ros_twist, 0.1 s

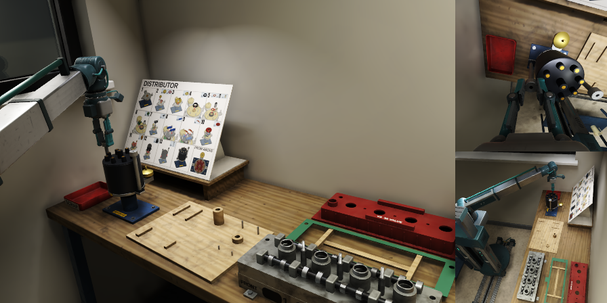R 452 -703 231, 0 0 -100, -97 -24 0, 23. Base. Camera -609 -66 587, 62 -71 -34, -77 -63 -8

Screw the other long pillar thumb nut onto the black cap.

twist: {linear: {x: 0.000, y: 0.000, z: -0.006}, angular: {x: 0.00, y: 0.00, z: -1.75}}
gripper: {position: 0.014}
cmd_vel: {linear: {x: 0.000, y: 0.000}, angular: {z: 0.00}}
